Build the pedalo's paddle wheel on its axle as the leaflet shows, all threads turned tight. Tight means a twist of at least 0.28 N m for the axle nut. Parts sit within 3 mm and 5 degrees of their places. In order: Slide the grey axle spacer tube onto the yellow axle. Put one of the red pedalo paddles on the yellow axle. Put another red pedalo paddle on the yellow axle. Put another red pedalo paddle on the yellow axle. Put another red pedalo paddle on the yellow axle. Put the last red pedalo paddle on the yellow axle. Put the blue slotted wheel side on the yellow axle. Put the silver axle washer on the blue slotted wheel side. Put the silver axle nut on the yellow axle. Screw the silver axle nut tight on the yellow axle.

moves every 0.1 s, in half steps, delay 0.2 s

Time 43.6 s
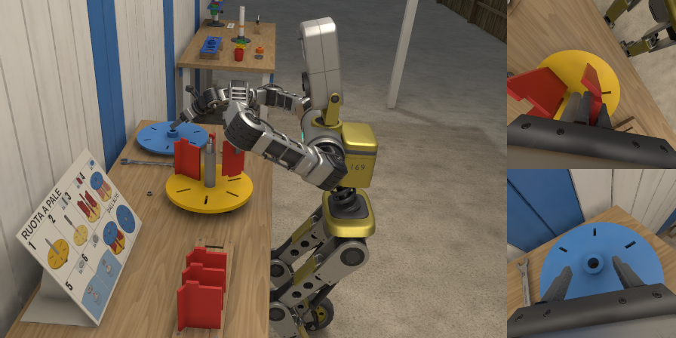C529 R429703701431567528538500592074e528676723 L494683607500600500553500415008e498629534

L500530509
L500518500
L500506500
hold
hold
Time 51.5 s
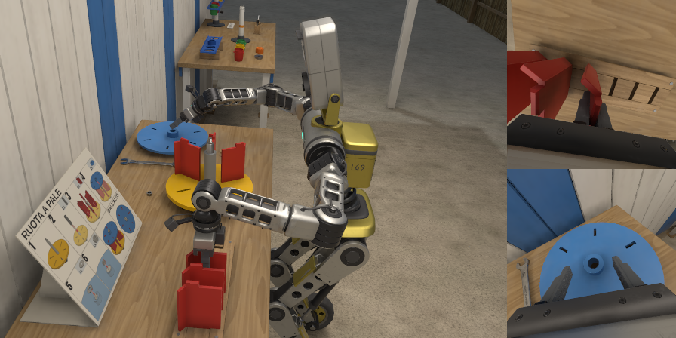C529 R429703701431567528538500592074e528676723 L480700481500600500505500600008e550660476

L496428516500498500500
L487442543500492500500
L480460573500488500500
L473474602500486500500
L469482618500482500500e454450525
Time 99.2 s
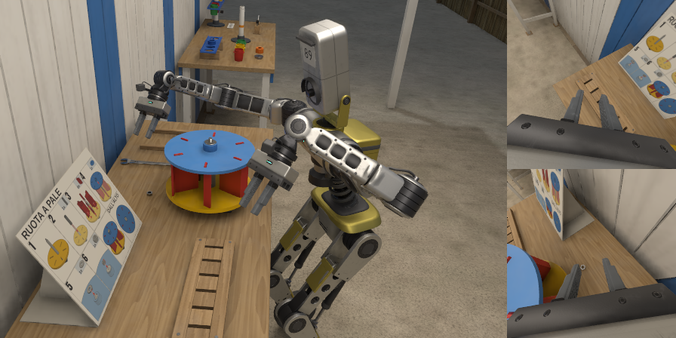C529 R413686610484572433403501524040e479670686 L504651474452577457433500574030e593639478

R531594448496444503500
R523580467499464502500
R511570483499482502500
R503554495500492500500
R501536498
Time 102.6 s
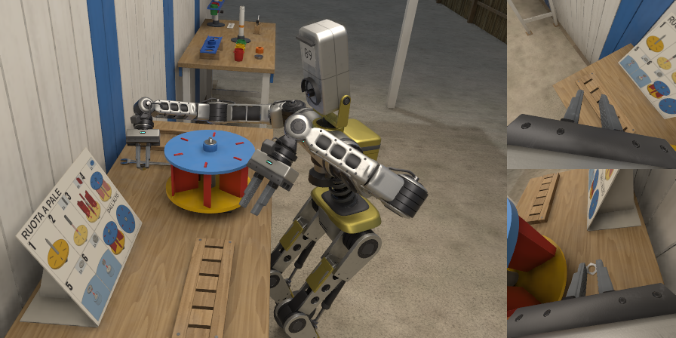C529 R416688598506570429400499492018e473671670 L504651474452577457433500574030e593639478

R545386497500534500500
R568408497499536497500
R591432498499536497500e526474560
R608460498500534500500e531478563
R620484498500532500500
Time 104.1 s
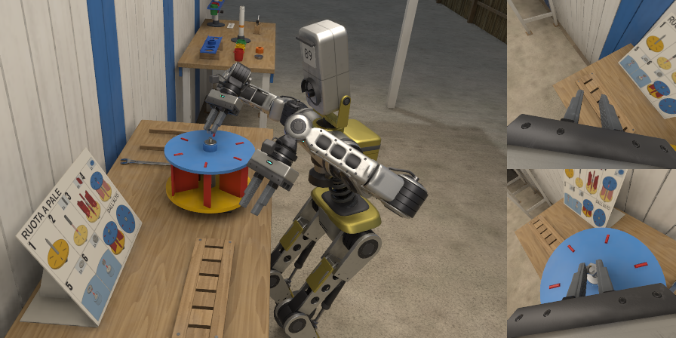C529 R472662597459571442418500557018e484656693 L504651474452577457433500574030e593639478

hold
hold
hold
R498504499
R497508501
R499512502
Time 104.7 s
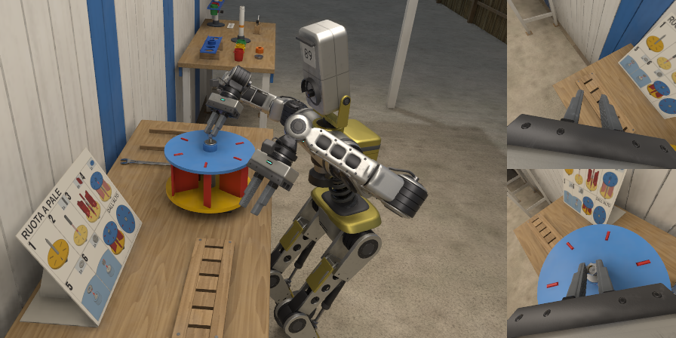C529 R472664597460571442418500557018e484657693 L504651474452577457433500574030e593639478

R502514501
R500514500
R500516500
hold
hold
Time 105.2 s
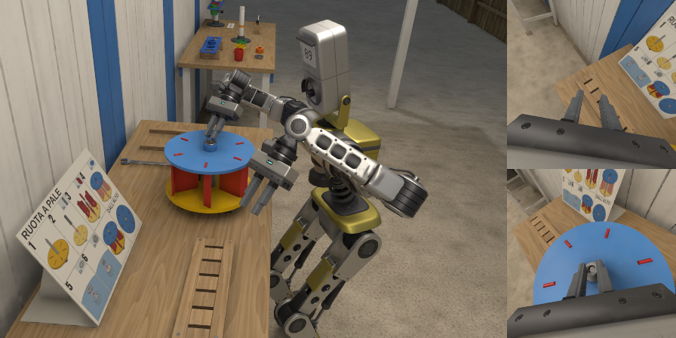C529 R472668598460571442418500557018e485658694 L504651474452577457433500574030e593639478

hold
R500500500
hold
hold
hold
R500500500500500500520
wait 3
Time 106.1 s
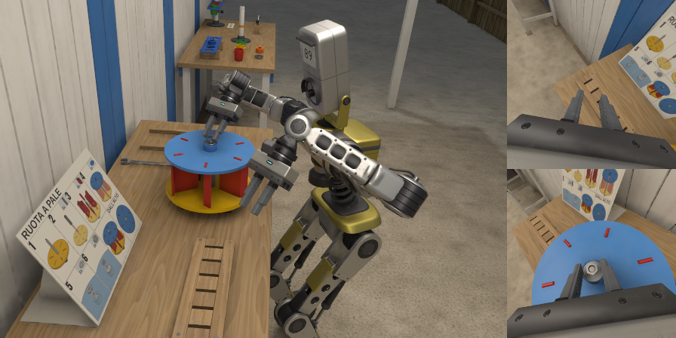C529 R472668598460571442418500557038e485658695 L504651474452577457433500574030e593639478

R500500500501496498500
R501500498504484497500
R502502497509466496500
R502502497515448494500
R504500497520436493500
R503500499523428496500
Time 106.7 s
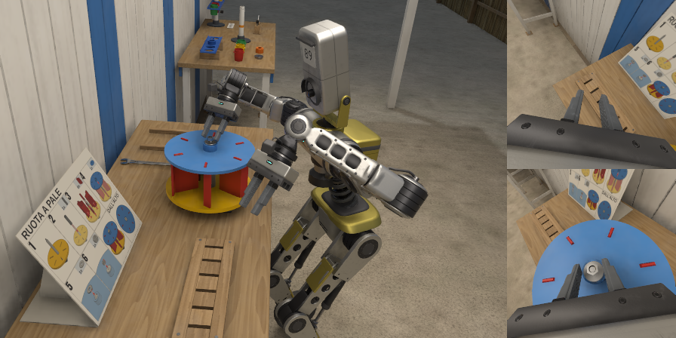C529 R472668597476576439407499536038e484660694 L504651474452577457433500574030e593639478

R504502500523424499500
R503502502524424502500
R503502502522424505500
R503502502523424508500
R503502502521424512500e483466445
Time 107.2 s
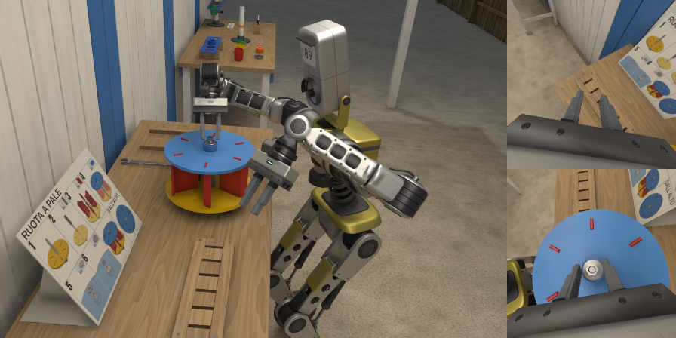C529 R473668597515588455405499468038e477660681 L504651474452577457433500574030e593639478

R501502503519424515500e495444460
R500502504517424519500e503434470
R501502503514424519500e510428474
R499502502511424522500e514430478
R496500503508424523500e519436483
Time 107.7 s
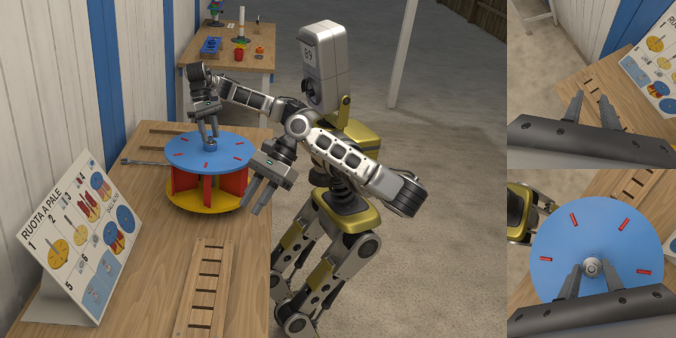C529 R473669598523596483443500418038e476646670 L504651474452577457433500574030e593639478

R498502503505424523500e518448487
R497502501501422523500
R497502501499422522500e510478499
R497502501497422517500
R500500500496424511500e502498505
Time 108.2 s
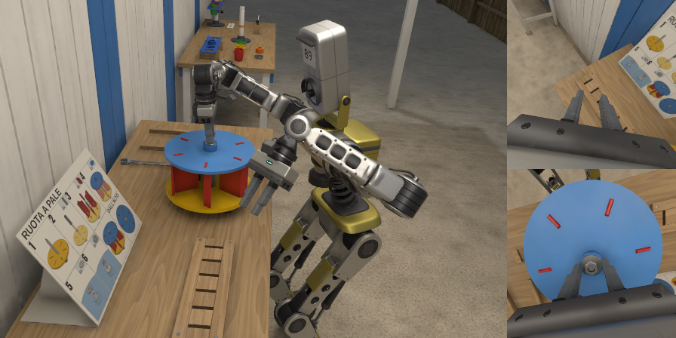C529 R473669598507600500512499401038e479634667 L504651474452577457433500574030e593639478

R500500500497430505500
R498498499499438502500
R500500500500448500500
R500502500500458500500
R500500500500470500500
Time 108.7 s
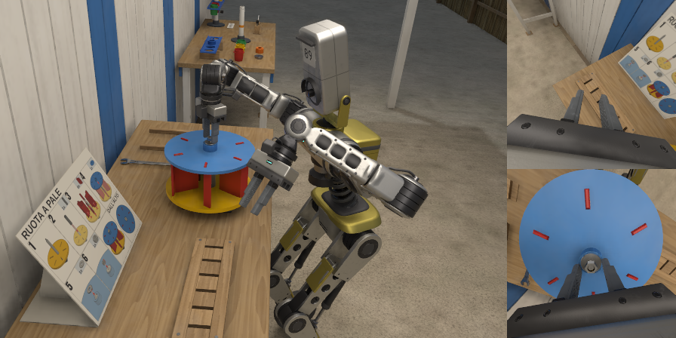C529 R473669598500600500569500427038e479636667 L504651474452577457433500574030e593639478

R500500500500482500462
R500500500500492500500
hold
hold
hold
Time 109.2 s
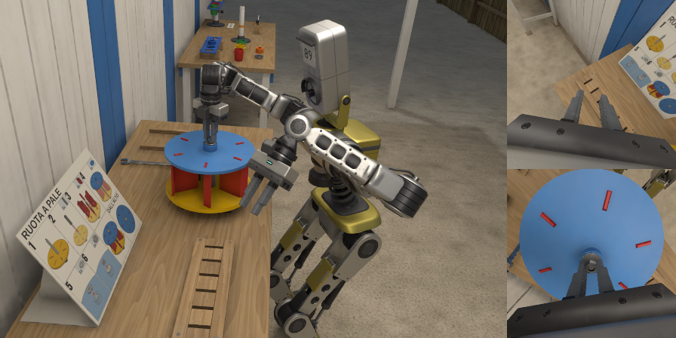C529 R472669599500600500582500443018e478637667 L504651474452577457433500574030e593639478

hold
R501500498500542500500e508484502
R501500498500586500500
R501500498500606500500
R501500498500610500500
R501500498498612499500e513478505
R501500498498612499500
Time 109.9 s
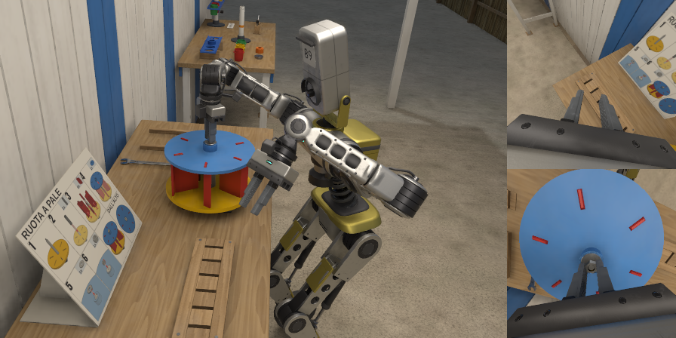C529 R472669599500600500534500406018e480633668 L504651474452577457433500574030e593639478

R501500498500612500500
R501500498500612500500e512478502
R501500498498612499500
R502500497498612499500e517476503
R502500497500612500500
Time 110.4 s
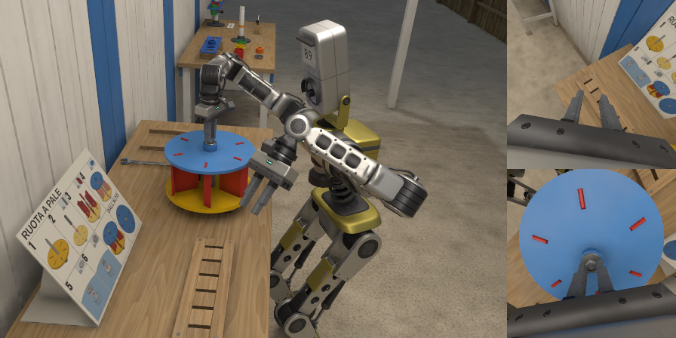C529 R472669599500600500436500423018e484627669 L504651474452577457433500574030e593639478

R502500497500612500500
R502500497498612499500e518476501
R500500496500612500500
R499500497500612500500
R499500497499612502500e522474498
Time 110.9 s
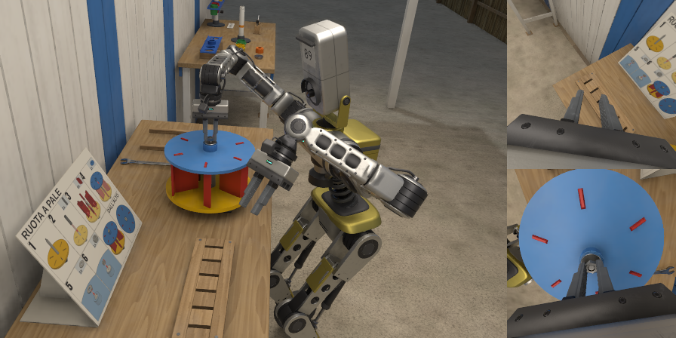C529 R473669599500600500401500517018e488620669 L504651474452577457433500574030e593639478

R499500497499612502500
R499500497500612500500
R499500497500612500500e525470491
R499500497499612502500
R499500497499612502500e514486496
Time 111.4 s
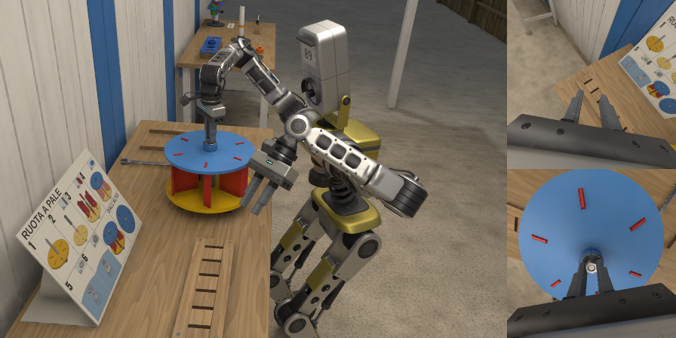C529 R473669599500600500465500594018e494614667 L504651474452577457433500574030e593639478

R499500497500612500500e500502500
R499500497500612500500e495504502
R498500499500612500500e500498500
R498500499500608500500e500500500
R498500499500598500500
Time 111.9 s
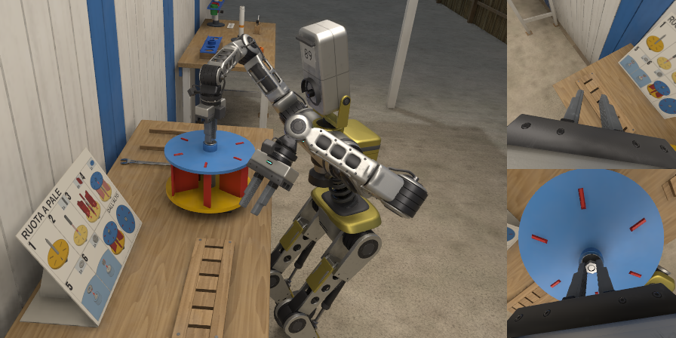C529 R473670599500600500571500571018e496612667 L504651474452577457433500574030e593639478

R500500500500562500500
hold
R500500500500504500500
hold
hold
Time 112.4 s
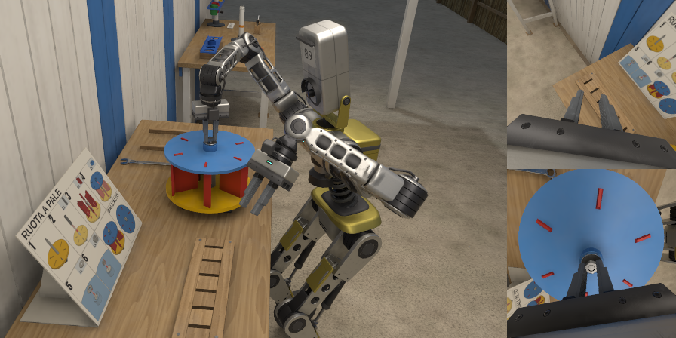C529 R473670599500600500595500530018e497611666 L504651474452577457433500574030e593639478

R500500500500500500512
hold
hold
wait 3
R500500500500494500500
R500500500500464500500
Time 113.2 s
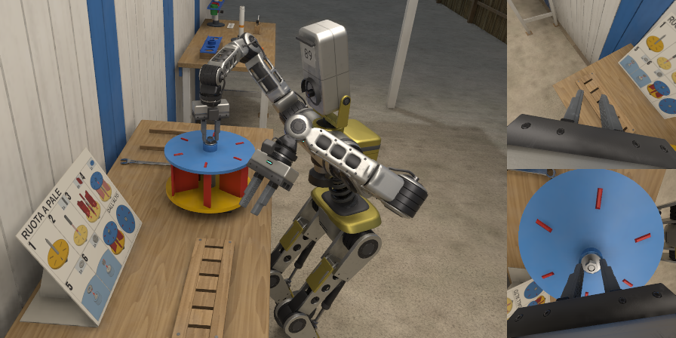C529 R473670599500600500595500530030e497611666 L504651474452577457433500574030e593639478

R500500500500430500500
R500500500500406500500
R500500500500394500500
R500500500500388500500
R500500500500388500500
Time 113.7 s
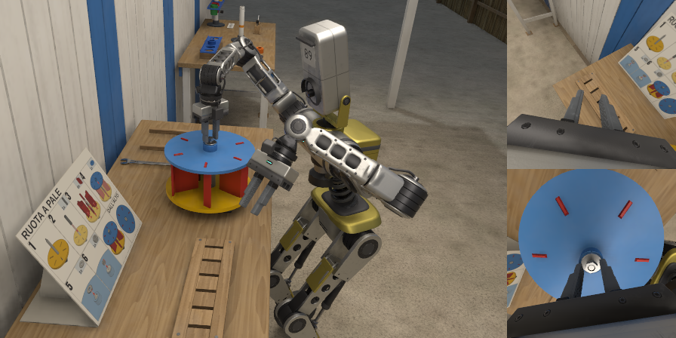C529 R473669599500600500557500582030e492616668 L504651474452577457433500574030e593639478

R500500500500388500500
R500500500500388500500e483522502
R498500499500388500500
R500500500499388502500
R500502500500388500500
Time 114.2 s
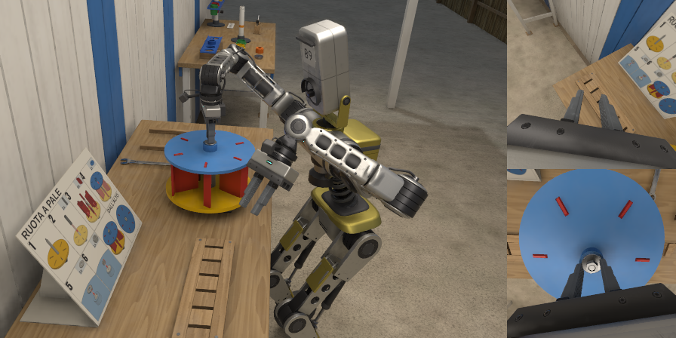C529 R472669599500600500458500591030e486623669 L504651474452577457433500574030e593639478

R500502500500388500500e487520499
R500500500500388500500
R500498500500388500500
R500500500500388500500
R500502500500388500500e489518499
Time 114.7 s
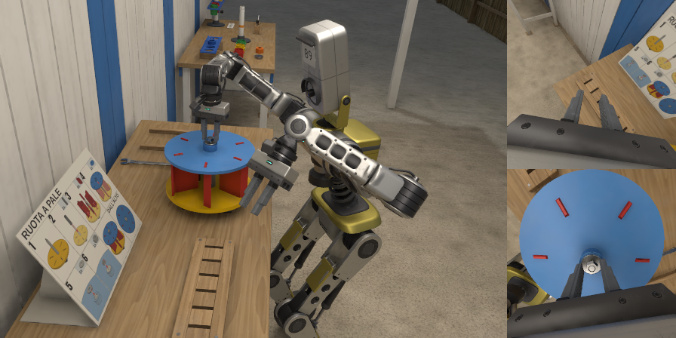C529 R472669598500600500400500498030e482629669 L504651474452577457433500574030e593639478

R500500500500388500500
R500500500500388500500
R500500500500388500500e491518495
R500500500500388500500e500500500
R500500500500388500500
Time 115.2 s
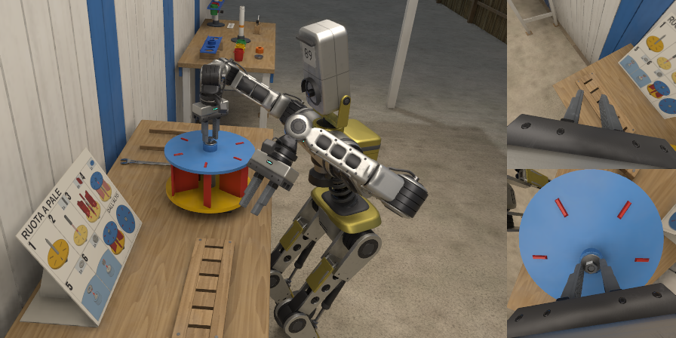C529 R472669599500600500442500418030e479635668 L504651474452577457433500574030e593639478

R500500500500388500500e500498500
R500502500500388500500e503496499
R501500498500390500500e501500498
R500500500500398500500e501496498
R500500500500414500500
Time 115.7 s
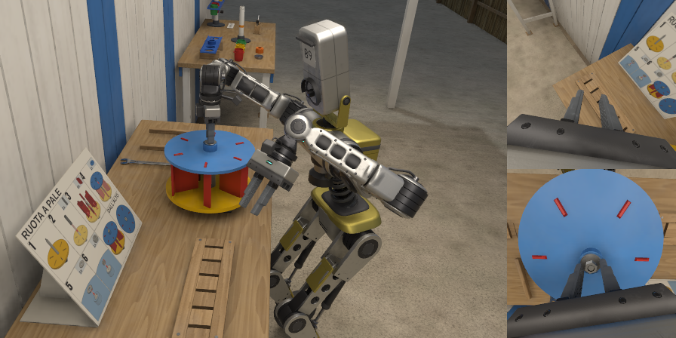C529 R473670598500600500541500409030e479635668 L504651474452577457433500574030e593639478

R502500501500448500500
R500500500
hold
R500500500500500500470
hold
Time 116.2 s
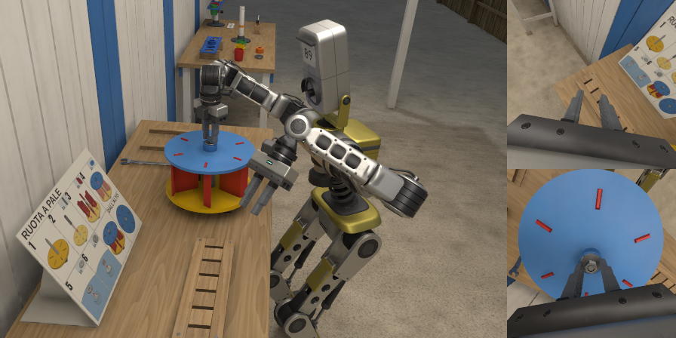C529 R472669598500600500574500433030e479635668 L504651474452577457433500574030e593639478

hold
hold
R501500498500506500500
R501500498500536500500
R501500498500572500500e511482504
R501500498500596500500
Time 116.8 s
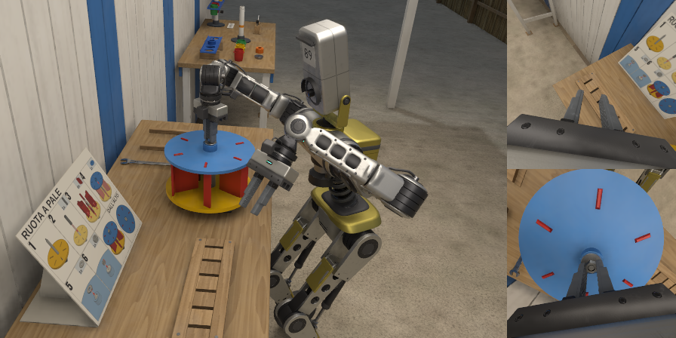C529 R472669599500600500571500429018e479635668 L504651474452577457433500574030e593639478

R501500498500608500500
R501500498500612500500e511478504
R501500498500612500500
R501500498500612500500
R501500498500614500500e516474500
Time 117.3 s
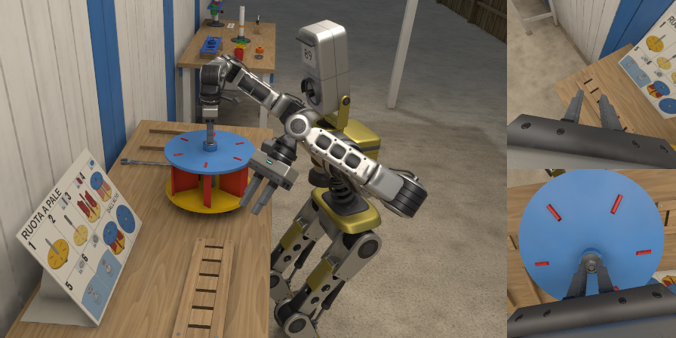C529 R472670599500600500486500401018e482629669 L504651474452577457433500574030e593639478

R501500498500614500500
R502500497500612500500
R502500497500612500500e517476498
R502500497500612500500
R502500497500614500500e521472496
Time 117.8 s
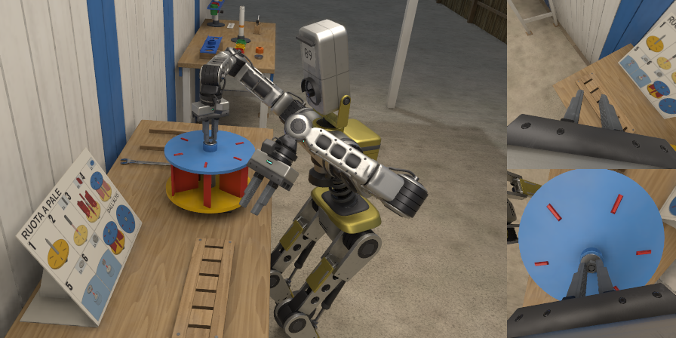C529 R472670599500600500404500472018e487623669 L504651474452577457433500574030e593639478

R500500496500614500500
R499500497500612500500
R499500497500612500500e523472495
R499500497500612500500
R499500497500614500500
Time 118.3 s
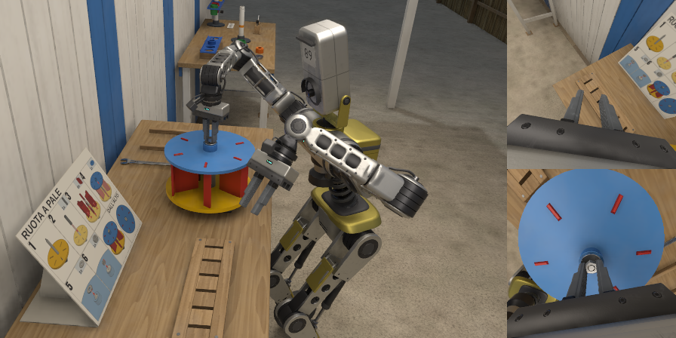C529 R473670599500600500421500561018e492616668 L504651474452577457433500574030e593639478

R499500497500614500500e516484495
R499500497500612500500e511490497
R499500497500612500500e505494498
R499500497500612500500e497500501
R499500497500612500500e500500500
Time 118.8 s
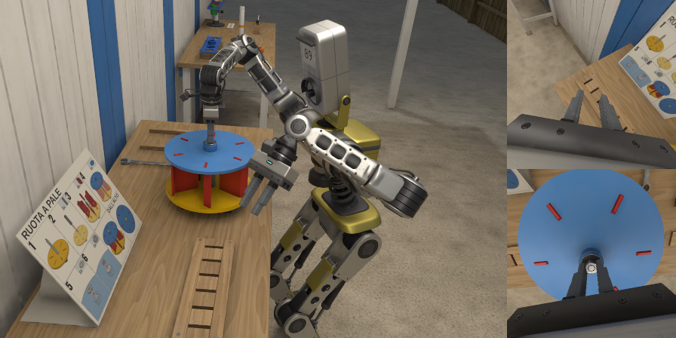C529 R473670599500600500512500599018e496612667 L504651474452577457433500574030e593639478

R498500499500612500500e503498499
R498500499500604500500
R500500500500588500500
R500500500500552500500
R500500500500520500500
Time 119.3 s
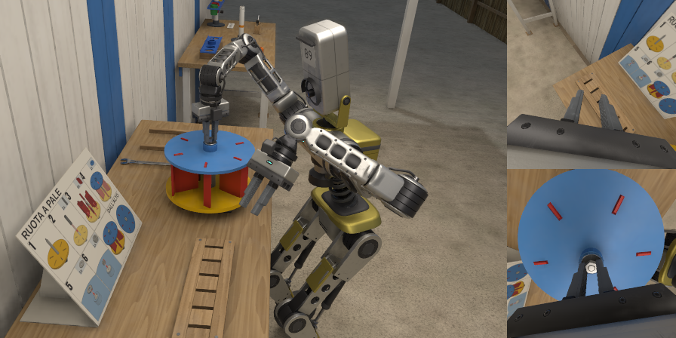C529 R473670599500600500593500537018e498610666 L504651474452577457433500574030e593639478

hold
hold
R500500500500498500512
hold
hold
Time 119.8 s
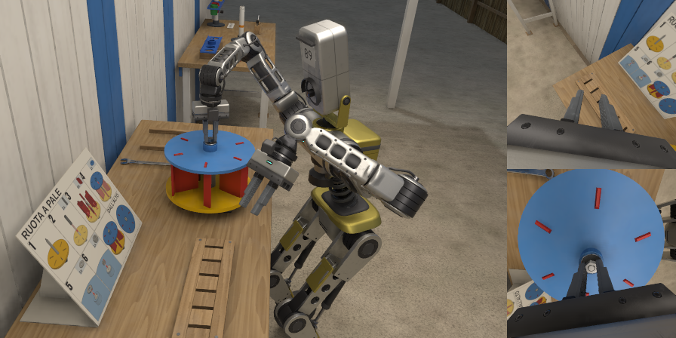C529 R473670599500600500596500529019e498609666 L504651474452577457433500574030e593639478

hold
R500500500500494500500
R500500500500464500500
R500500500500430500500
R500500500500406500500
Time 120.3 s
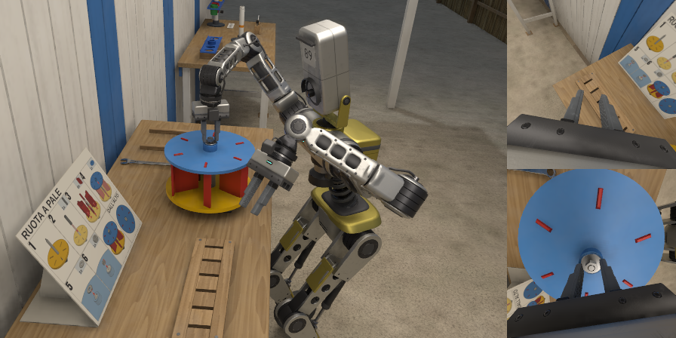C529 R473670599500600500592500540030e497610666 L504651474452577457433500574030e593639478

R500500500500394500500
R500500500500390500500
R500500500500388500500e481524505
R500500500500388500500
R500500500500388500500
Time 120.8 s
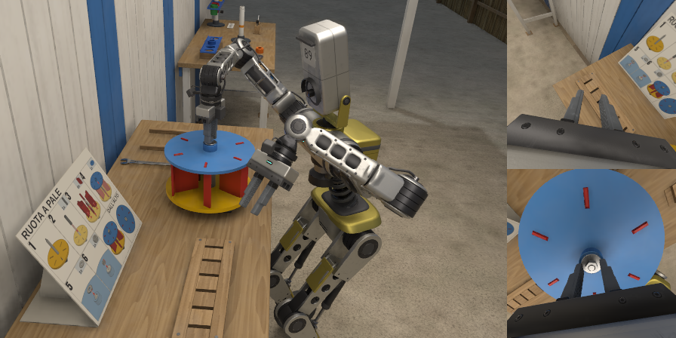C529 R473670599500600500520500598030e491617668 L504651474452577457433500574030e593639478

R498500499500388500500
R500500500500388500500e483522502
R500500500500388500500
R500502500500388500500
R500502500500388500500e486522501
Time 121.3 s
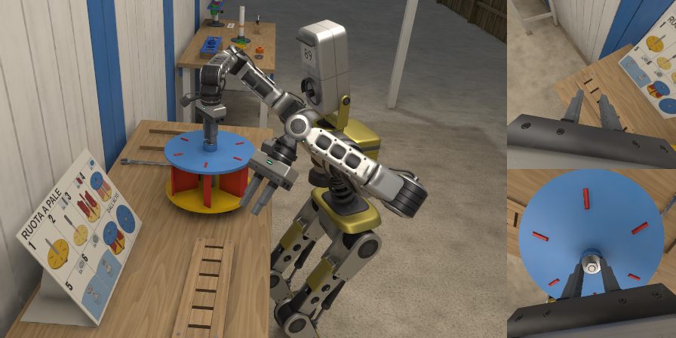C529 R473670599500600500425500567030e486624669 L504651474452577457433500574030e593639478

R500500500500388500500
R500500500500388500500
R500500500500388500500e488520498
R500500500500388500500
R500500500500388500500
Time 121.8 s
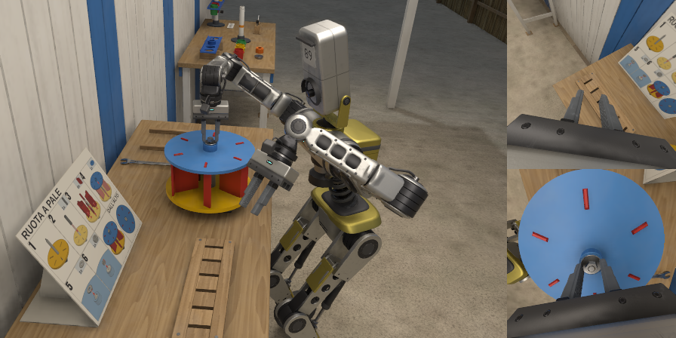C529 R472670599500600500405500469030e482630669 L504651474452577457433500574030e593639478

R500500500500388500500e490518494
R500500500500388500500
R500500500500388500500e498502499
R500502500500388500500
R500500500500388500500e499502497
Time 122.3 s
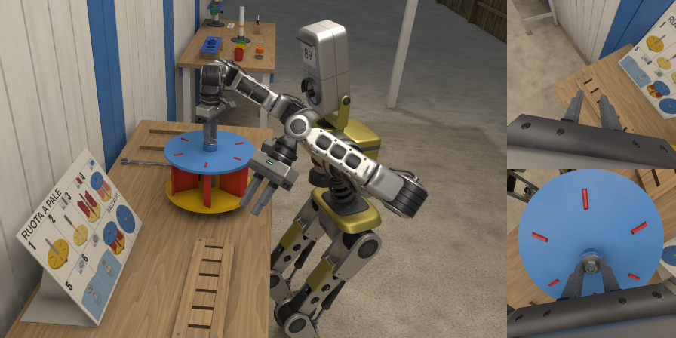C529 R472670599500600500479500402030e479635668 L504651474452577457433500574030e593639478

R500500500500390500500e503496499
R501498498500398500500
R502500501502414501500
R500502500502448501500
R500500500500482500500
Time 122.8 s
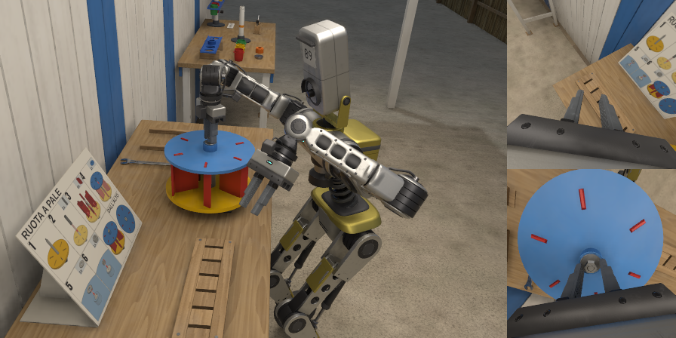C529 R473670599500600500567500426030e479636667 L504651474452577457433500574030e593639478

R500500500
R500500500500500500470
Re503494502
hold
hold
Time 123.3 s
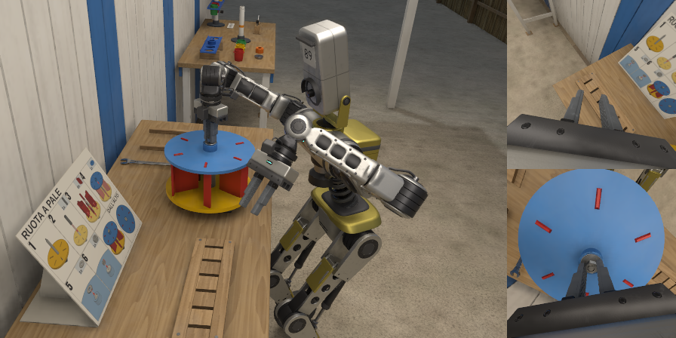C529 R472670599500600500573500432018e479636667 L504651474452577457433500574030e593639479

R501500498500506500500
R501500498500538500500
R501500498498572499500
R501500498500596500500e510482508
R501500498500608500500
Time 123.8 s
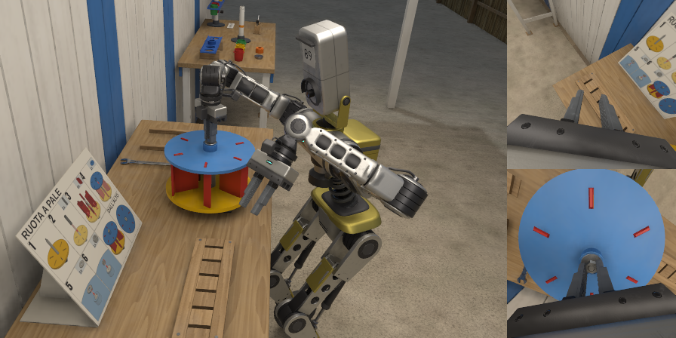C529 R472670599500600500552500415018e479635668 L504651474452577457433500574030e593639479

R501500498500612500500
R501500498500612500500e514478503
R501500498498612499500
R501500498500612500500
R501500498500612500500e515476502
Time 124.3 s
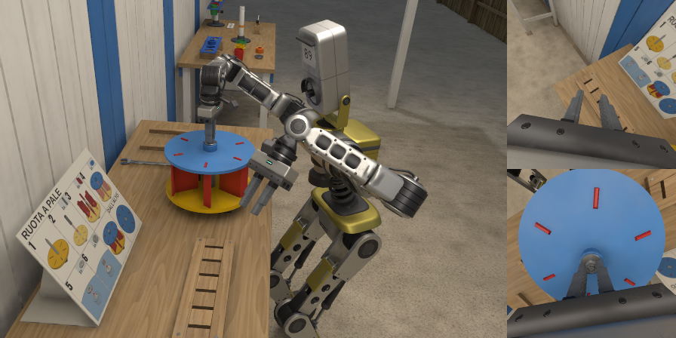C529 R472670599500600500454500411018e482629669 L504651474452577457433500574030e593639479

R501500498500612500500
R501500498500612500500
R501500498500612500500e518474501
R501500498500612500500
R499500497500612500500
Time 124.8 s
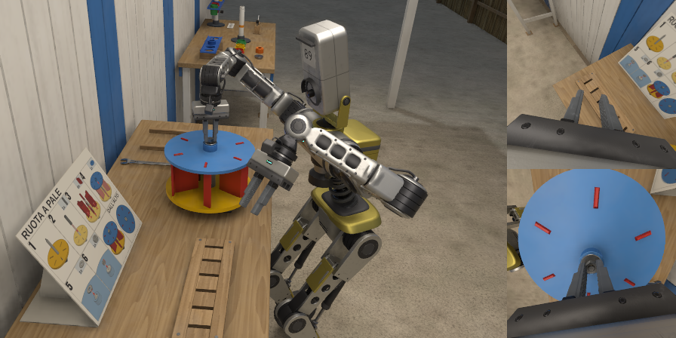C529 R472670599500600500400500495018e486623669 L504651474452577457433500574030e593639479

R499500497500612500500e520474497
R499500497500612500500
R499500497500612500500
R499500497500612500500e524472493
R499500497500612500500
